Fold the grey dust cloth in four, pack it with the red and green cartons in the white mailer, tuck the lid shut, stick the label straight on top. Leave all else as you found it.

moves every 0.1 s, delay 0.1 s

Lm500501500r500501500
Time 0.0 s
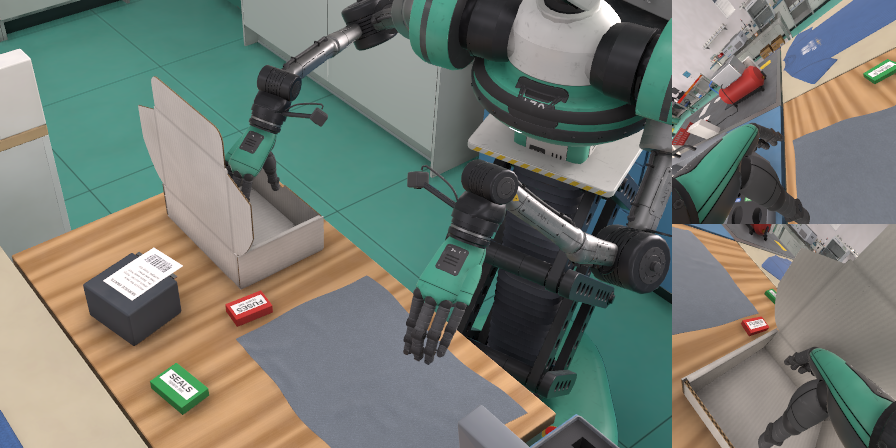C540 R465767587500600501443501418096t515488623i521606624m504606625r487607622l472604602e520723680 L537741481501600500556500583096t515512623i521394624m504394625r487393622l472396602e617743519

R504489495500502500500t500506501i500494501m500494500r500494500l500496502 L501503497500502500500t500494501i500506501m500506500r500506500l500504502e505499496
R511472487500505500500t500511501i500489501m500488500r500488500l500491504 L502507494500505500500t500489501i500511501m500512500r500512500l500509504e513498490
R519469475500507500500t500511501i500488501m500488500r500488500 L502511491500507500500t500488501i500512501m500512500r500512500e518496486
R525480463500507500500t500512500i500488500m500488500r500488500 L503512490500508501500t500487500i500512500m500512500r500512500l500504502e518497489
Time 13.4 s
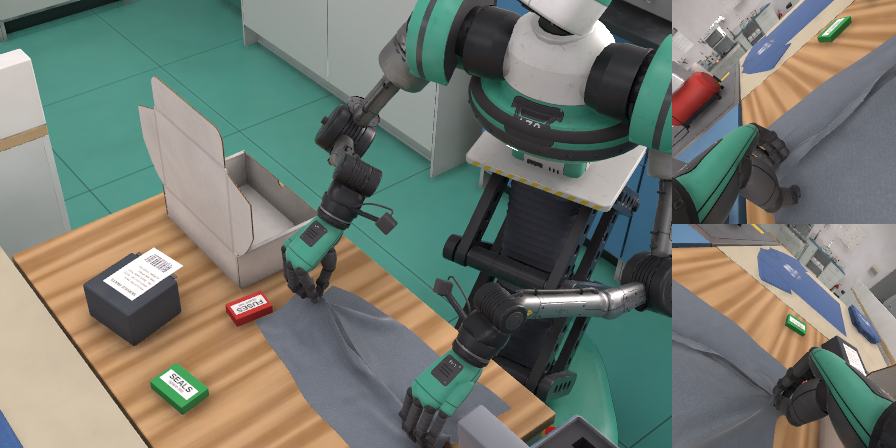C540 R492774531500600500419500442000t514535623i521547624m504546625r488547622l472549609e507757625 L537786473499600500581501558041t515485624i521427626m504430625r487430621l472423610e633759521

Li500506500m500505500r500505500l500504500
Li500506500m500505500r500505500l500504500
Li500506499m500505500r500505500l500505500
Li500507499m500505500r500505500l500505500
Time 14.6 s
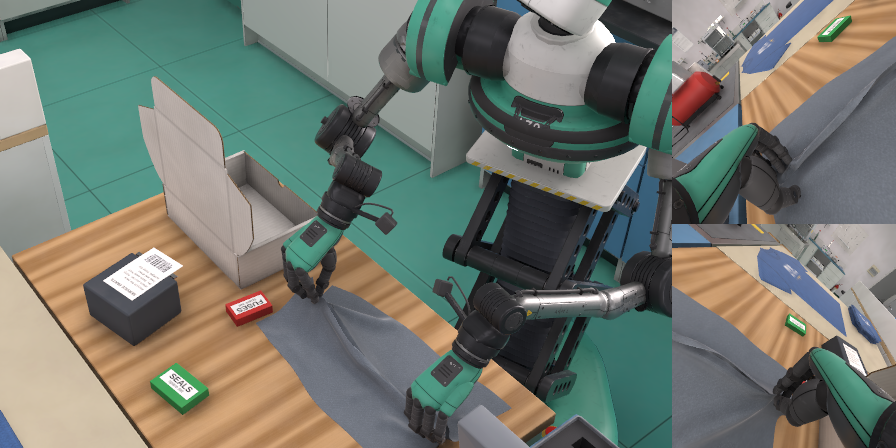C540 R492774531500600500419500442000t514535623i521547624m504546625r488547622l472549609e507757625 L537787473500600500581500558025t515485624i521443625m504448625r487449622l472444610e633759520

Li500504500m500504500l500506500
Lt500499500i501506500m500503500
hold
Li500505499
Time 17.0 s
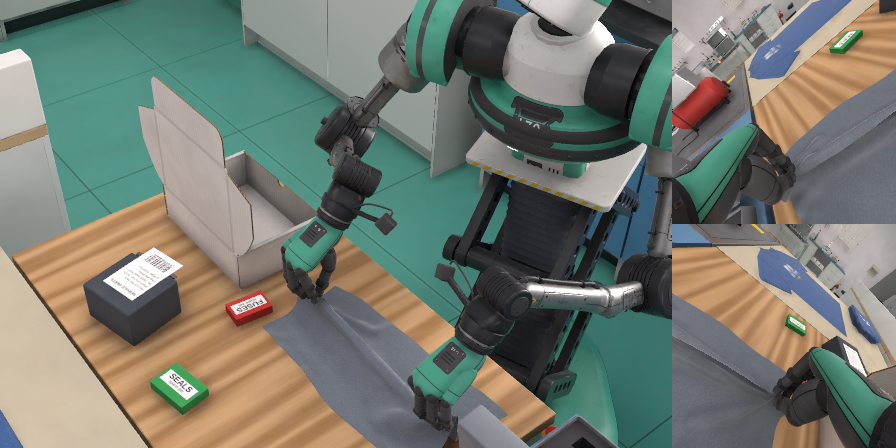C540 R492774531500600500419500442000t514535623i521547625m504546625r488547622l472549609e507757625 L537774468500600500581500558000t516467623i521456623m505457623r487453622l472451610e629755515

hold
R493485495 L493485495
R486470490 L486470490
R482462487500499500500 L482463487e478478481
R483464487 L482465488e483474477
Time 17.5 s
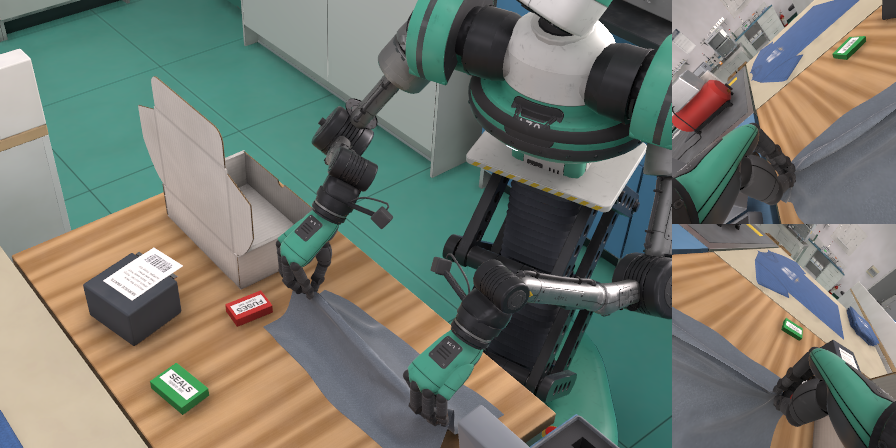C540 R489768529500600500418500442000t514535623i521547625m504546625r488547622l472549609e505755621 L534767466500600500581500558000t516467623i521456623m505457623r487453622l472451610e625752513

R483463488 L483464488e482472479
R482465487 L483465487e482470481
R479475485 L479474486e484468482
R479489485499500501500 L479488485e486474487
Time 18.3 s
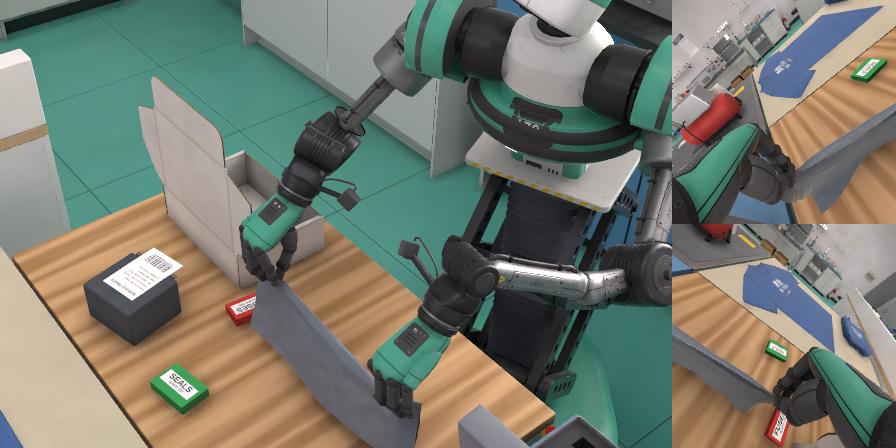C540 R477756521498600498419498441000t514535623i521547625m504546625r488547622l472549609e500750610 L523755457498600498581503559000t516467623i521456623m505457623r487453622l472451610e617738502

R527535520494501508500 L527535519495500508500
R527535520494501508500 L527535520495500508500
R528533521495500508500e514505540 L528534521495500507500t502479492
R529532521495500507500e513501538 L529532521495500507500
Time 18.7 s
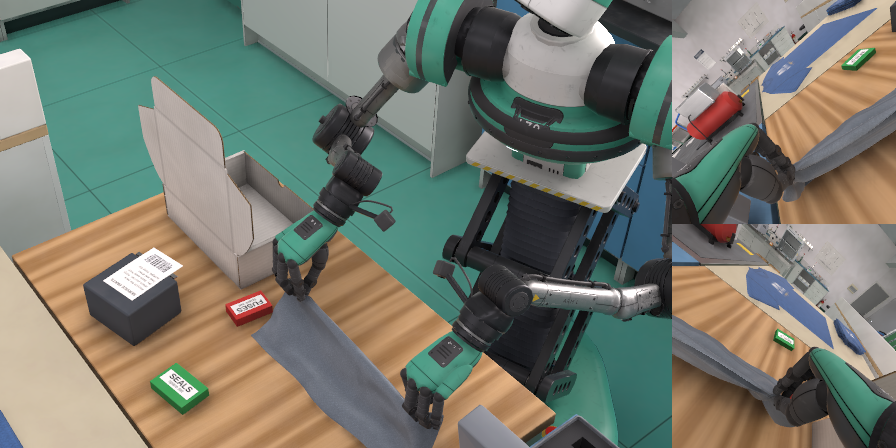C540 R488770528487599490420484443000t514535623i521547624m504546625r488547622l472549609e507757627 L533770465487599491580516558000t516464622i521458623m505456624r487453622l472451610e636752510

R529530521495500507500 L530530521495500508500
R528527520495500507500t504525490 L528526520495500507500t502480492
R519516514t503518493i498493496m500499498r500505500l500504500 L518515513497500504500t501486495i499504498m499498499r500495500l499496500
R508504506499500501500t502504499i500507501m500511501r500510500l499510500 L508504506t500499500i501491502m499489501r499486502l499490500
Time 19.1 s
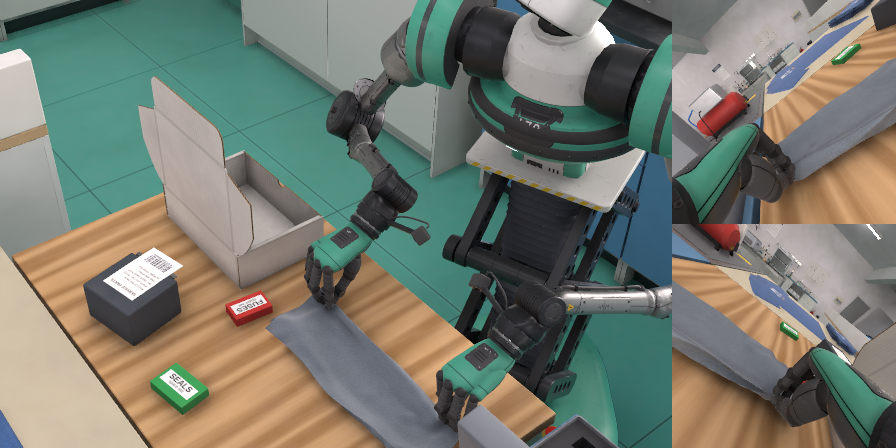C540 R501784537475595482423470444000t514535623i521547625m504546625r488547622l472549609e514757644 L546784474476595482577530556000t516463622i521456623m505456624r487453622l472451610e658758522

R502498502t501494501i500515502m500517502r499520502l500516500 L503499502t500508502i501482502m499484501r499484500l500485500
R502498502t502491502i501517501m500513500r500514500 L502498501t499511502i500483501m499482501r501490499l500487500
R503498502i500514500m500510500l500508500 L503497502t500509502i499487500r501492499
R503497502i500506499r501502499l501504500 L504497502l501495500
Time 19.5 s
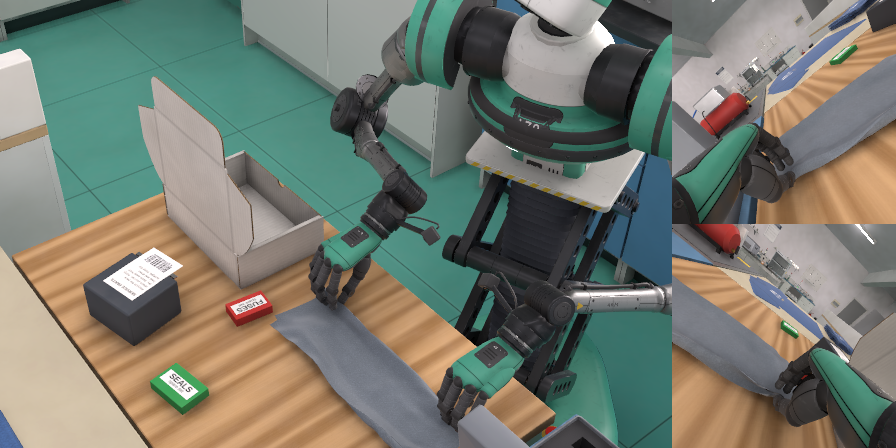C540 R502784538475595482423469444014t515532624i521560626m504561626r487564623l472563610e515757644 L547783475475595482577531556013t515468624i522441626m504441625r487439622l472437610e659758523

R503497502t500499500i500501500 L503498502t500501500r500497500
R502494502i500499500 L502496502
R500480501504496495500 L502490502
R497465501509492491500t500498500i500502500m500502500r500502500l500503500 L502483501500501500500t500503500i500497500m500497500r500497500l500497500
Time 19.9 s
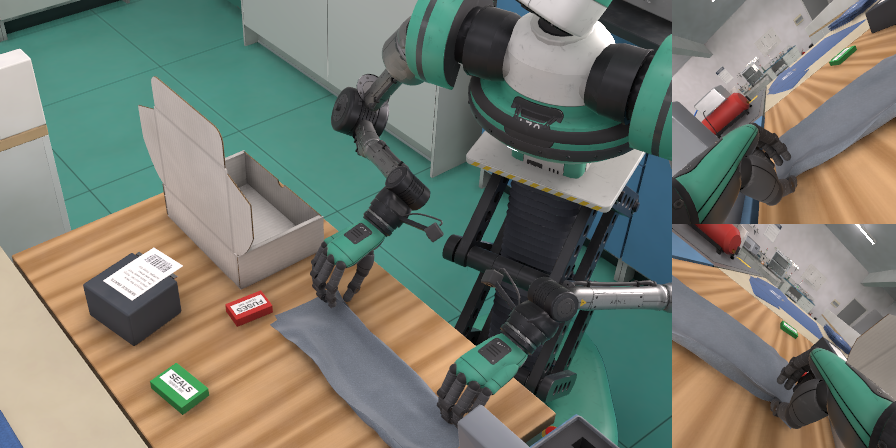C540 R503782539475595482423469444023t515528625i521566626m504565625r488565622l473567609e515757645 L549782476475595482577531556022t515472624i521435625m504434625r487434621l473432610e660758523

R495462502509487491500t500492500i500507500m500508500r500508500l500508500e476488489 L501479501500505499500t500508500i500491500m500492500r500491500l500492500
R492467503508484493500t500487500i500513500m500513500r500510500l500513500 L500479501499510498500t500513500i500486500m500487500r500489500l500487500
R489474503507483494500i500511500m500511500r500511500l500511500 L496481503499515497500i500489500r500489500
R487478504506482495500t500493500r500508499 L492482505499517496500
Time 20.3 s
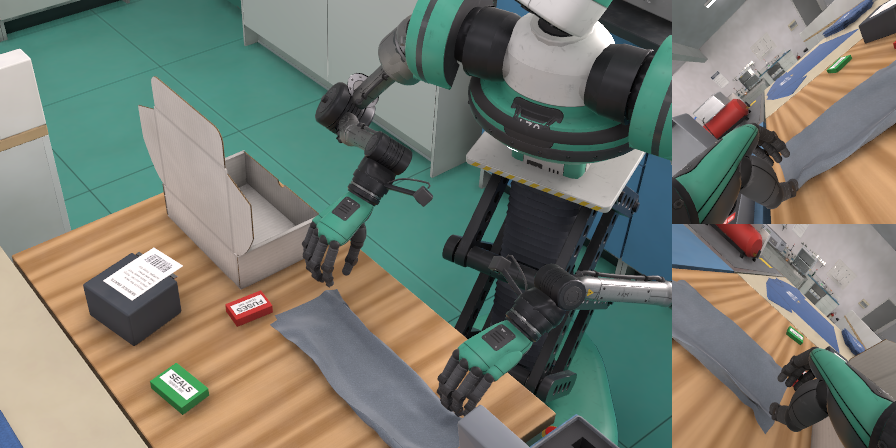C540 R502768540489599491431486429037t515521625i521572626m504573625r488572622l473575610e506752641 L549774477475595483581530550037t515479624i521426625m503427625r487426621l473424610e661755518

R486481505505482495500 L488486507500518496500
R485483506505482495500 L485489509500518496500
R485486510504482496500 L483492509500518496500
R485490514503482498500 L482495510499518496500
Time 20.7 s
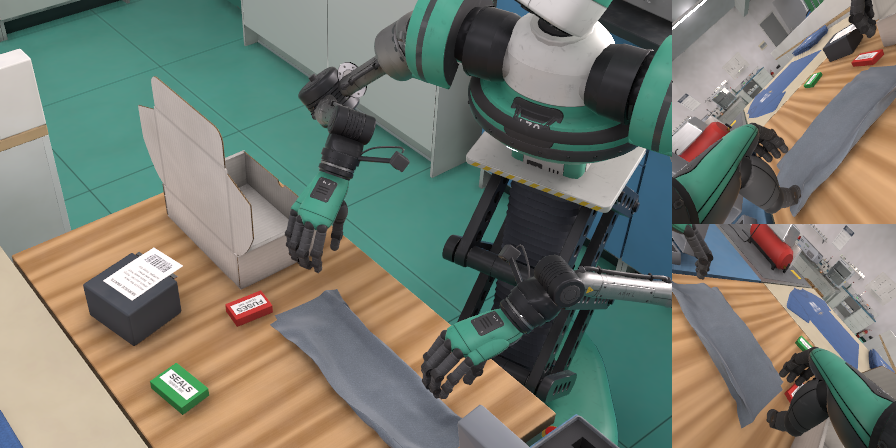C540 R495759543498600499454498411050t515514625i521579626m504579625r488580621l473581610e497743645 L544768480478597489594524524049t515485624i521421625m503421625r487420621l473419610e656748508

R484495519501482499500 L482497510499518497500
R484497522500481500500 L482498510500518497500
R483499524500481500500 L481498510500518496500
R483500525500481500500 L481498510499518496500
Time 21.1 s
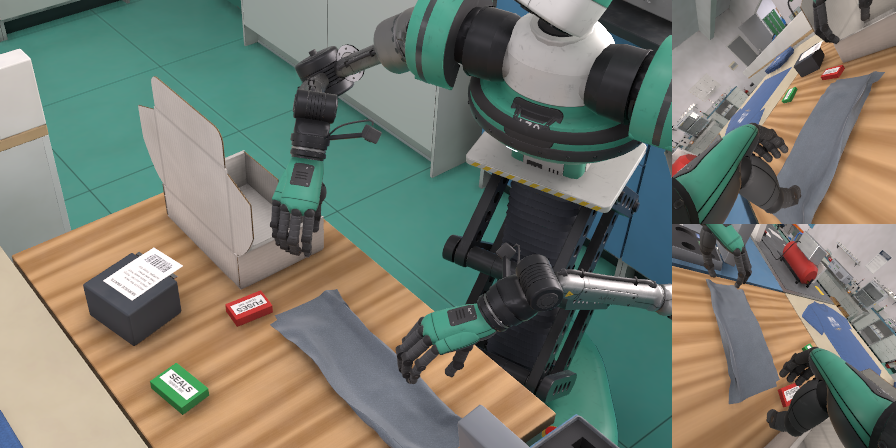C540 R489757550500600500477500403050t515514625i521579626m504579625r488580621l473581610e498738653 L537767484481598493598519501050t515485624i521421625m503421625r487420621l473419610e649746504

R483500525500481500500 L482499510499518496500
R483500525500481500500 L482499510500518496500
R483500524500481500500 L482499510500518496500
R483500524500481500500 L481499510499517497500
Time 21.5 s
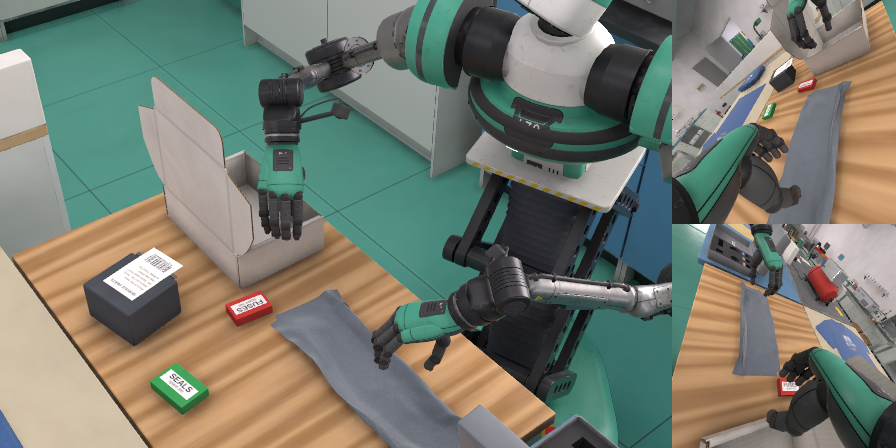C540 R482757561500600500504500400050t515514625i521579626m504579625r488580621l473581610e502737660 L529767488486599497596513474050t515485624i521421625m503421625r487420621l473419610e637742501

R483500524500481500500 L481499510499517497500
R483500525501481500500 L481499510499518496500
R482500525501481501500 L482500510499518496500
R482500524500481501500 L482502510500518496500
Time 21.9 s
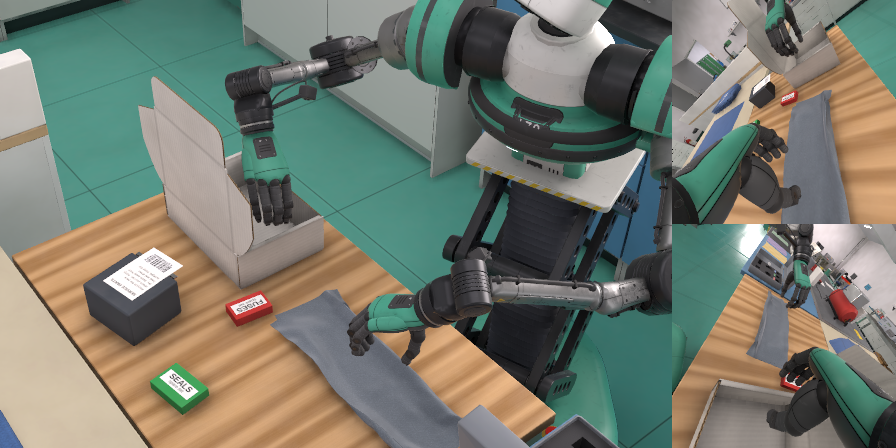C540 R475757571500600499532499405050t515514625i521579626m504579625r488580621l473581610e503736662 L521767493491600499586507450050t515485624i521421625m503421625r487420621l473419610e623738500

R483500524500481500500 L483505510500518496500
R484500523501482500500 L484508509499517497500
R490499515501488500500 L490514506499517497500
L496516502499517496500
